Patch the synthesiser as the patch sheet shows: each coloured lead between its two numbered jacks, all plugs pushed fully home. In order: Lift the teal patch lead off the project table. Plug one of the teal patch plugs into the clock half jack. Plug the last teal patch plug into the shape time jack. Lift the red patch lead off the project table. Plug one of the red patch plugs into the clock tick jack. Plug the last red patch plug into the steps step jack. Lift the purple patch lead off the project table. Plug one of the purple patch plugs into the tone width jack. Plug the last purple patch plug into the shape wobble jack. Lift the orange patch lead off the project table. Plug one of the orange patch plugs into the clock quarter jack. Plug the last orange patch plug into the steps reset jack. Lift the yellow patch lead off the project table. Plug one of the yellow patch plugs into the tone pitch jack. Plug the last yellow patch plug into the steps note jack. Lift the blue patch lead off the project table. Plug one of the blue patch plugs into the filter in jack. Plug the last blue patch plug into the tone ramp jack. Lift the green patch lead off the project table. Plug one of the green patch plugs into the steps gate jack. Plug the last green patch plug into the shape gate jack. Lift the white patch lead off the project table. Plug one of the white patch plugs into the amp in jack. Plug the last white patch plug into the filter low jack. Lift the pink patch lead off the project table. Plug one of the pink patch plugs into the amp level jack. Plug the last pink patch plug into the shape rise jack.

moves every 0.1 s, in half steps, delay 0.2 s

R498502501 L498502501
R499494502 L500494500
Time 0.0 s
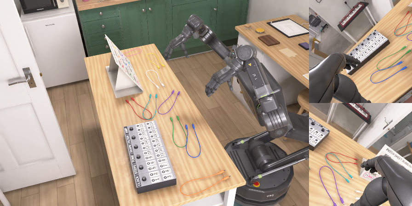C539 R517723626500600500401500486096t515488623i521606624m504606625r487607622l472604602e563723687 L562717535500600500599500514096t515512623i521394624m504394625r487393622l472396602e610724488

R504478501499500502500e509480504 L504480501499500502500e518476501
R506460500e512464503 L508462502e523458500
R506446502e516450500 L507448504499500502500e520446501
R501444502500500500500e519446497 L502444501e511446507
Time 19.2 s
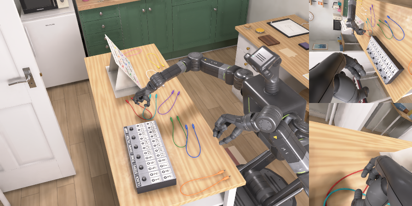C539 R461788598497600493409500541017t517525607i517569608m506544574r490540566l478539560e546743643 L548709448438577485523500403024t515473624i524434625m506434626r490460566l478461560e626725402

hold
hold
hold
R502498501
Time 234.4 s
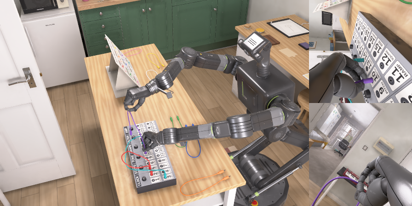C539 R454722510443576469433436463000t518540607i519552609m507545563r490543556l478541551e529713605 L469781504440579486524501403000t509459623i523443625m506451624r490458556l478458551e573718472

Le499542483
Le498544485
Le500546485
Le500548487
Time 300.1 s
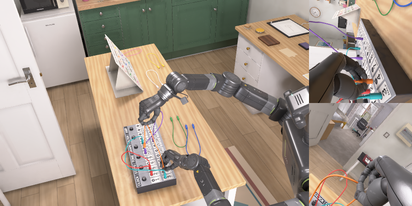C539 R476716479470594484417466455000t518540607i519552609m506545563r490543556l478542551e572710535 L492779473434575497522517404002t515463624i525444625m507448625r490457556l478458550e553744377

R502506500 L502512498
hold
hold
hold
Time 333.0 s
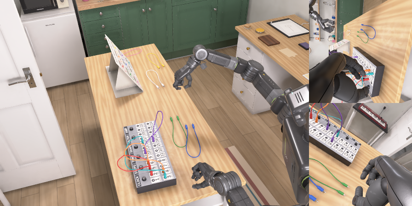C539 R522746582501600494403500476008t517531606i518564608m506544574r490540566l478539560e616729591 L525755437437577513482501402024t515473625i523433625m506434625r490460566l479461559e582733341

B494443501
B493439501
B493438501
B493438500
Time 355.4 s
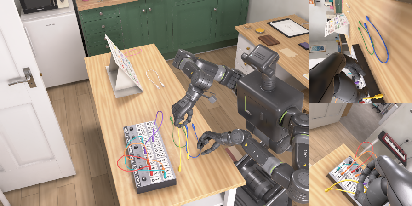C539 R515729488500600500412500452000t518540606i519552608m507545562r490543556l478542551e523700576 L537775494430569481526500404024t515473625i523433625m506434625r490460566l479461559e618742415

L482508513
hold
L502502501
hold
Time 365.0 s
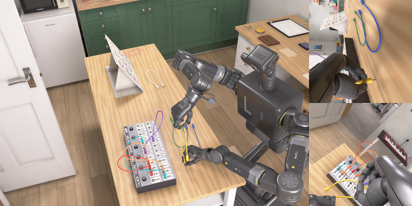C539 R515731488500600500412500452000t518540606i519552608m507545562r490543556l478542551e523701577 L519793490435575491524508403004t515463624i524443626m506444625r490459557l478459552e611749418

Lt502485495r500499499
Lr499499499
Li498508497
Lm499508496
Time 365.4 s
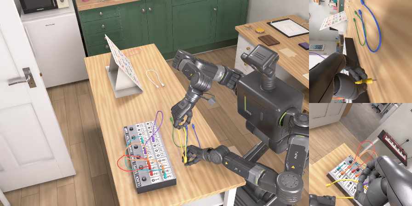C539 R515731488500600500412500452000t518540606i519552608m507545562r490543556l478542551e523701577 L519793490435575491524508403004t515463624i524444626m507443626r490458556l478459551e611749418

hold
hold
hold
R500480509 L500478509499500502500
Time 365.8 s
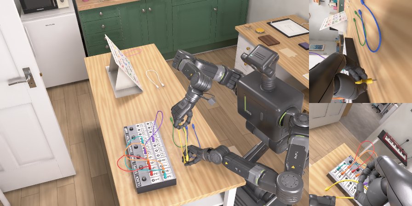C539 R515731488500600500412500452000t518540606i519552608m507545562r490543556l478542551e523701577 L519793490435575491524508403004t515463624i524444626m506444625r489457556l478459551e611749418

R498458517 L499454520499500506500
R494438533 L493432535499500511500e479470509
R486432543 L486426547498498512500
R470432552 L470430556497498514500
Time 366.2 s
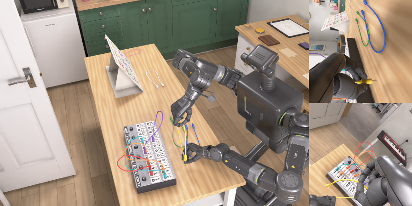C539 R514726489500600500412500452000t518540606i519552608m507545562r490543556l478542551e523699578 L519788491434574490524509403004t515463624i524444626m506444625r489457556l478459551e610747419

R452444552e507486533 L454444557497498514500
R429466532 L429466535499500511500
R411486505 L412486508499500506500
R404500485 L405498488500500504500
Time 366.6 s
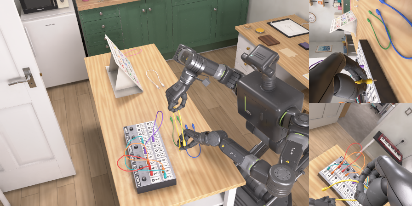C539 R508713499500600500412500452000t518540606i519552608m507545562r490543556l478542551e525696584 L512774502427568488524509403004t515463624i524444626m506444625r489457556l478459551e601743424

R404502481 L404502481499500506500
R406502481 L404500481
R407502482 L405500483499500506500
R414506483e511506436 L413506485
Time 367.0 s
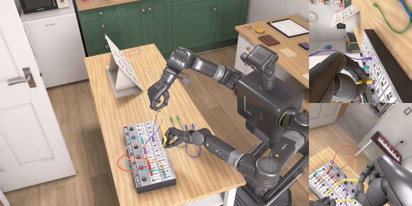C539 R488711497501600500412501452000t518540606i519552608m507545562r490543556l478542551e524698579 L493772501425565488524509403004t515463624i524444626m506444625r489457556l478459551e591741432

R424514485 L424514485500500504500
R456518490 L456520490
R487520495 L487522495
R504514500 L503514499
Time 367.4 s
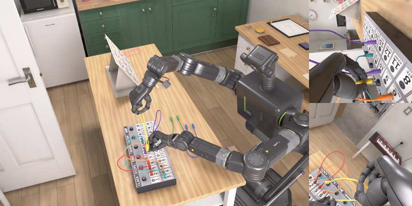C539 R469712494501600500412501452000t518540606i519552608m507545562r490543556l478542551e525700567 L474773497423563488523509403004t515463624i524444626m506444625r489457556l478459551e582744441

hold
hold
hold
hold
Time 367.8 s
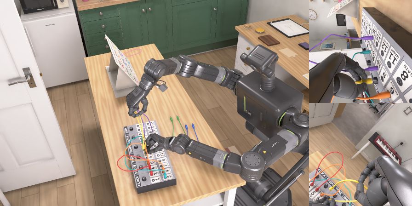C539 R467715493500600500412500452000t518540606i519552608m507545562r490543556l478542551e524702567 L472775496423562488523509403004t515463624i524444626m506444625r489457556l478459551e582746443

hold
R505500498
R506500497 L504500500
R505500498
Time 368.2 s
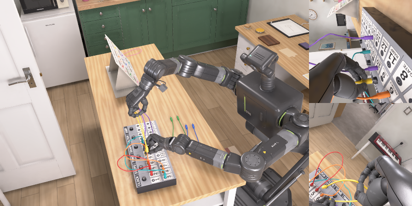C539 R467715493500600500412500452000t518540606i519552608m507545562r490543556l478542551e524702567 L472776496423563488523509403004t515463624i524444626m506444625r489457556l478459551e582746443

hold
hold
hold
hold
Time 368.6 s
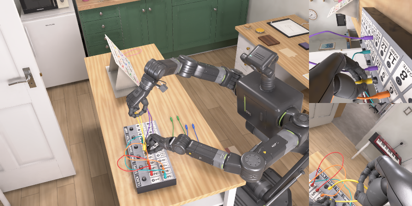C539 R468715493500600500412500452000t518540606i519552608m507545562r490543556l478542551e525702566 L472776496423563488523509403004t515463624i524444626m506444625r489457556l478459551e582746443

hold
hold
hold
hold
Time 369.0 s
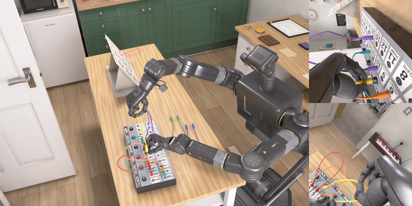C539 R468715493500600500412500452000t518540606i519552608m507545562r490543556l478542551e525702566 L472776496423563488523509403004t515463624i524444626m506444625r489457556l478459551e582746443

hold
hold
hold
hold
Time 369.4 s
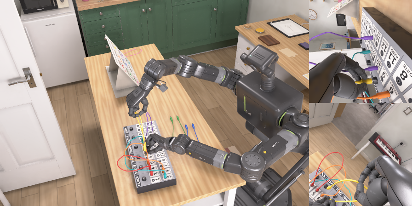C539 R468715493500600500412500452000t518540606i519552608m507545562r490543556l478542551e525702566 L472776496423563488523509403004t515463624i524444626m506444625r489457556l478459551e582746443

hold
hold
hold
hold
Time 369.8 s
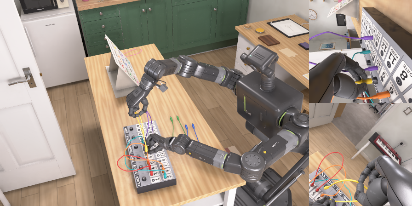C539 R468715493500600500412500452000t518540606i519552608m507545562r490543556l478542551e525702566 L472776496423563488523509403004t515463624i524444626m506444625r489457556l478459551e582746443

R504502500 L503502499
R504508500 L503504499503498495500
R504512500 L503506499505498491500
R504514500 L503506499505500491500e496498507
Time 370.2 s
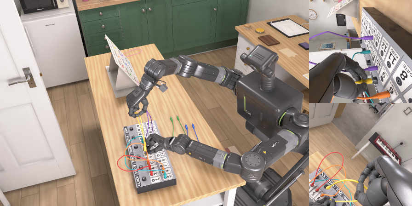C539 R468715493500600500412500452000t518540606i519552608m507545562r490543556l478542551e524702567 L472776496423563488523509403004t515463624i524444626m506444625r489457556l478459551e582746443

R504512502 L503506499506500494500
R504514500 L503506499505500496500
R504514500 L503510499503500495500
R503514499 L503512499
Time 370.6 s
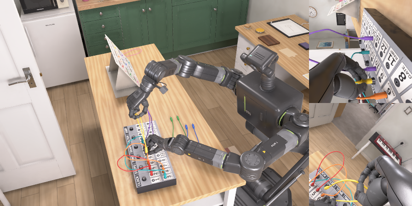C539 R468717493500600500412500452000t518540606i519552608m507545562r490543556l478542551e523703568 L472777496427567490524512404004t515463624i524444626m506444625r489457556l478459551e581746444

R502512501 L502510501
R504512502 L502510501
R504510502 L503510499
R504512500 L504512500
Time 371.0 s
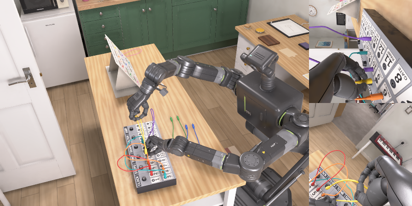C539 R468720493500600500412500452000t518540606i519552608m507545562r490543556l478542551e522704569 L472779496428569491524512404004t515463624i524444626m506444625r489457556l478459551e581748444

R503510499 L504514500
R503508499
hold
hold
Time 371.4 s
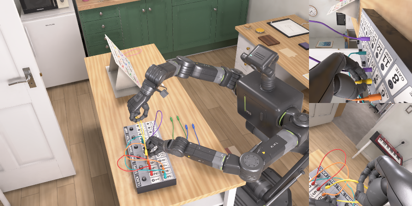C539 R468722493500600500412500452000t518540606i519552608m507545562r490543556l478542551e522705570 L472780496428569491524513404004t514463624i524444625m506444625r489457556l478459551e581749444

hold
hold
hold
hold
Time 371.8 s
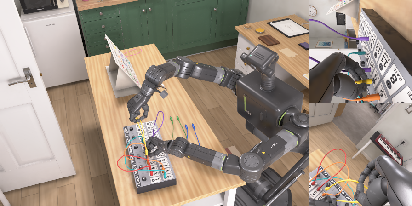C539 R468722493500600500412500452000t518540606i519552608m507545562r490543556l478542551e521705570 L472781496428569491524513404004t514463624i524444625m506444625r489457556l478459551e581749444

hold
hold
hold
hold
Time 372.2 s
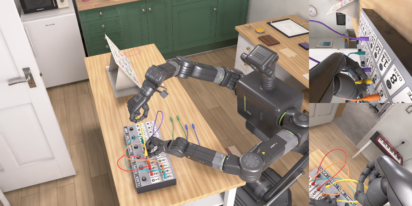C539 R468722493500600500412500452000t518540606i519552608m507545562r490543556l478542551e521705570 L472781496428569491524513404004t514463624i524444625m506444625r489457556l478459551e581749444

hold
hold
hold
hold
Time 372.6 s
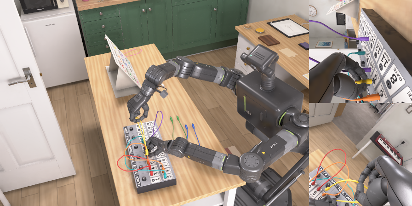C539 R468722493500600500412500452000t518540606i519552608m507545562r490543556l478542551e521705570 L472781496428569491524513404004t514463624i524444625m506444625r489457556l478459551e581749444

hold
hold
L503502499t502488496i499505498m500506498
L503498499t501496499i500502499m500502499
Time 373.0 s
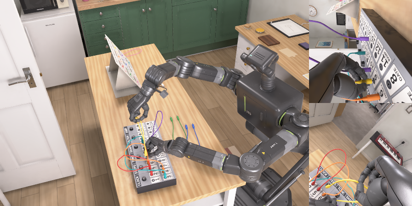C539 R468722493500600500412500452000t518540606i519552608m507545562r490543556l478542551e521705570 L472781496428569491524513404004t514463624i524444625m506444625r489457556l478459551e581749444

Lt500501500i500499500m500499500
L502498501498500499500t500501500i500499500m500499500
L499494502496502491500t500502500i499498500m500498500
L496490503492502482500t500502500i500498500m500498500
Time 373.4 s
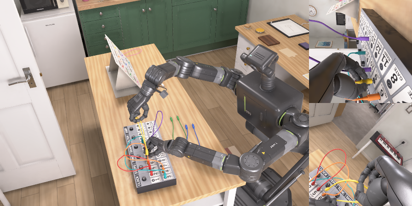C539 R468722493500600500412500452000t518540606i519552608m507545562r490543556l478542551e521705570 L472781496428569491524512404005t515464625i525444625m506443626r489457556l478459551e581749444

L494488503488502476500t500504500i500496500m500496500
L495488504488502476500m500496500
L498492504492502485500m500496500r500501502l500501502
Lm500496500r501503503l500501504
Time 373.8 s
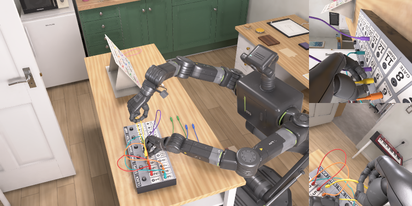C539 R468722493500600500412500452000t518540606i519552608m507545562r490543556l478542551e521705570 L471779496436576488524505403010t514466625i524441625m506441625r489457556l478459551e577745449

Lt501500500i499500500r500502506l500501503
L504498502500500500500r500501504l501501505
Lm500497501r500500503
R504500502 Lm500497501r500500502l501501504
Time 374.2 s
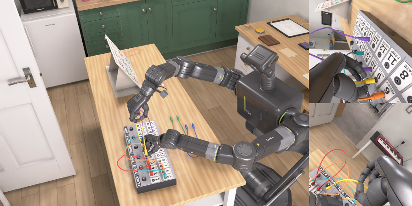C539 R468722493500600500412500452000t518540606i519552608m507545562r490543556l478542551e521705570 L471779496442580486523500403015t514469625i524439626m506439625r490460559l478460554e575742453

Lr500500502
Lr500500502
Lr500500502l500500501
Lr500500502
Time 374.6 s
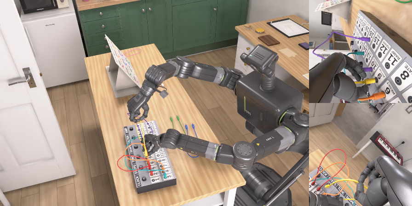C539 R468722493500600500412500452000t518540606i519552608m507545562r490543556l478542551e521705570 L471778496442580486523500403015t515469625i523439626m506438625r490460563l479461558e575742453

Lm500497501
hold
hold
hold
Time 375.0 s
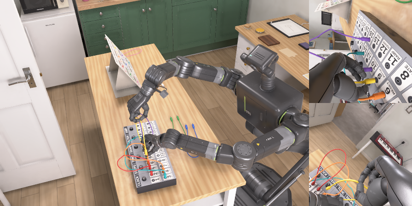C539 R468722493500600500412500452000t518540606i519552608m507545562r490543556l478542551e521705570 L471778496442580486523500403015t515469625i523439626m506438625r490460565l478461559e575742453

hold
hold
Lm500498502
Lt500494500i500505500m500503501
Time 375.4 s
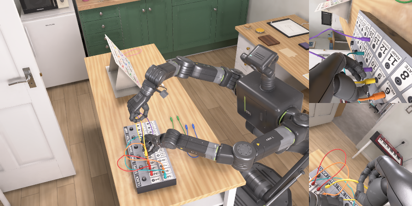C539 R468722493500600500412500452000t518540606i519552608m507545562r490543556l478542551e521705570 L471778496442580486523500403015t515469625i523439626m506438625r490460566l478461559e575742453

Lm500505500
Lt500494500i500506500m500506500
L502502501t500494500i500506500m500506500
L502502501499500502500t500499500i500501500m500506500
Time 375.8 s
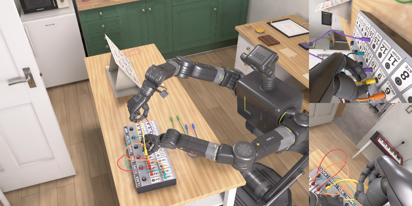C539 R468722493500600500412500452000t518540606i519552608m507545562r490543556l478542551e521705570 L471778497442580486523500403008t515465625i524442626m506441626r490460566l478461559e575742453

Lm500506499
Lt500499499m500506499
Lm500504499
Lt501489497i499506498m500503498
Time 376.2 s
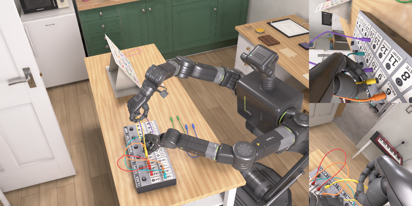C539 R468722493500600500412500452000t518540606i519552608m507545562r490543556l478542551e521705570 L471778497441580486523500403003t515464625i524444626m506448626r490460566l478461559e575742453

Lt502481494i498509497m499506496r500499498l501500497
L503502499t502480494i498509497r500500497
Lt502482494
L504506497r500500497l501500497
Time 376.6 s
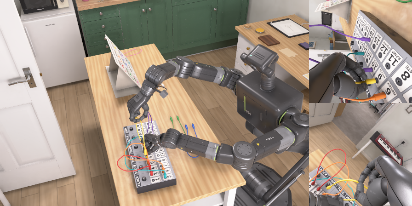C539 R468722493500600500412500452000t518540606i519552608m507545562r490543556l478542551e521705570 L471778497441580486523500403000t515462625i524444626m506450625r490460565l479461559e575742453

L504510497t502481493i498511496m500507496r500500497
L503514495t503479491i498513495m499508495
L503520495t503477490m499509495r500500497l500500498
L503526495i497513495l500500498
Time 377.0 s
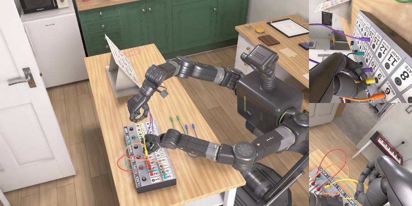C539 R468722493500600500412500452000t518540606i519552608m507545562r490543556l478542551e521705570 L471778497441580486523500403000t514461625i524444626m506450625r490460561l479461555e575743453

L502528496r500499497
L502534496l500499498
L500538496
L501542494
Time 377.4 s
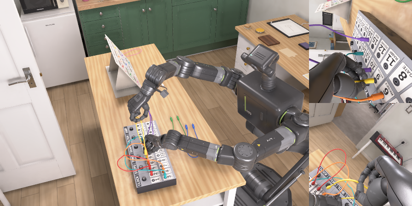C539 R468722493500600500412500452000t518540606i519552608m507545562r490543556l478542551e521705570 L471779497440579486523501403000t512459624i524444626m505451624r490460558l479461553e575744453

L500540496t507480492r499499499l500499499
Le498504504
hold
Lr500498499l500499500
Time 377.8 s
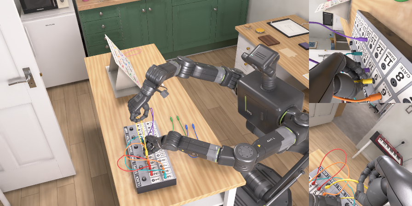C539 R468722493500600500412500452000t518540606i519552608m507545562r490543556l478542551e521706570 L471781497440579486523501403000t507457623i524444626m505450625r490459557l478460551e575745453

hold
hold
hold
hold
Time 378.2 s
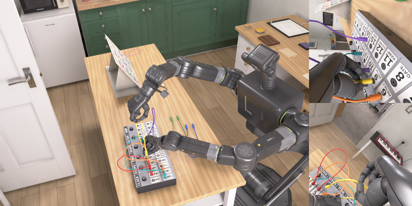C539 R468722493500600500412500452000t518540606i519552608m507545562r490543556l478542551e521706570 L471781497440579486523501403000t507458623i524444626m505449625r490457556l478458551e575744453

hold
hold
hold
hold
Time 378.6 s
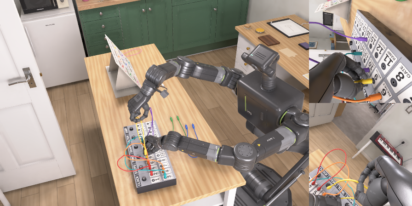C539 R468722493500600500412500452000t518540606i519552608m507545562r490543556l478542551e521706570 L471781497440579486523501403000t507458623i524444626m505449625r490457556l478458551e575744453

hold
hold
hold
L503532495
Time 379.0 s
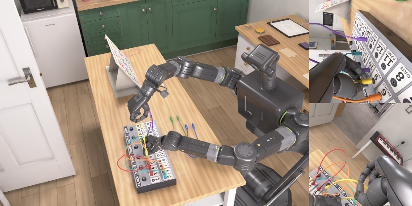C539 R468722493500600500412500452000t518540606i519552608m507545562r490543556l478542551e521706570 L471781497440579486523501403000t507458623i524444626m505449625r490457556l478458551e575744453

L502532492
L503534490
L503534490
L503534490
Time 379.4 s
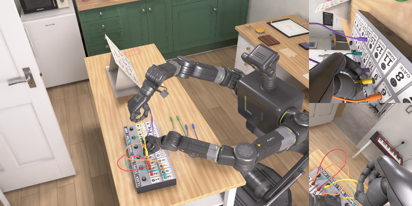C539 R468722493500600500412500452000t518540606i519552608m507545562r490543556l478542551e522705570 L471781496440579486523501403000t507458623i524444626m505449625r490457556l478458551e575744453

hold
L501528494
hold
hold
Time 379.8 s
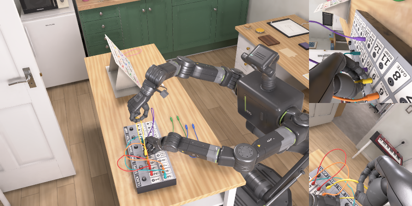C539 R468722493500600500412500452000t518540606i519552608m507545562r490543556l478542551e522705570 L471782496440579487523501403000t507458623i524444626m505449625r490457556l478458551e576745452

hold
hold
hold
hold
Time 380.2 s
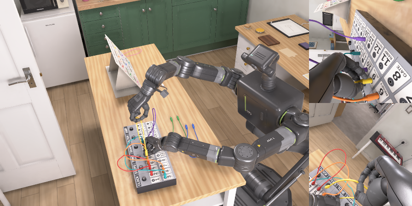C539 R468722493500600500412500452000t518540606i519552608m507545562r490543556l478542551e522705570 L471782496440579487523501403000t507458623i524444626m505450625r490457556l478458551e576745452

hold
hold
hold
hold
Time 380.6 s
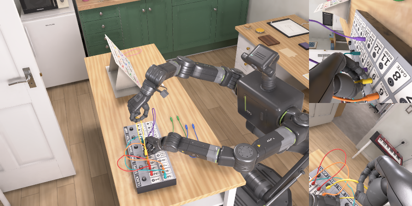C539 R468722493500600500412500452000t518540606i519552608m507545562r490543556l478542551e522705570 L471782496440579487523501403000t507458623i524444626m505450625r490457556l478458551e576745452

L502514492t510483494i497511496m500507496r500500501
L502502492t509495498i499502498m501498498r500501502l500500502
L501502494t508509501i500493500m501488500r500501505l501503505
L503500495t507514501i500490499m501485500r500502505l501503507
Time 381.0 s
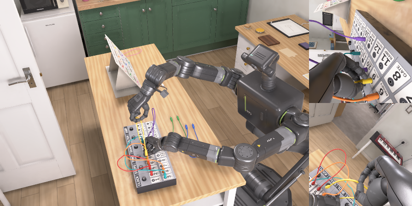C539 R468722493500600500412500452000t518540606i519552608m507545562r490543556l478542551e522705570 L472782496440579487523501403000t507458623i524444626m505450625r490457556l478458551e576745452

L508496498t507516501i499492499m501485501r500501504l501502506
L512486502t503510501i499494499m501488501r500500503
L518476505t501505501i499499500m501491501r500500502
L524464506r500500502l500500501
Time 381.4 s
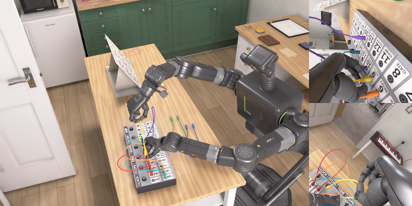C539 R468722492500600500412500452000t518540606i519552608m507545562r490543556l478542551e521705570 L472781495441580486523500403020t515470624i524434625m506436624r490459562l479461558e576743451

L535448507t499499500m500496501r500500502
L542440506m500501501r500500502e520456472
L529458504m499504500
L512486502m500505500r500501501
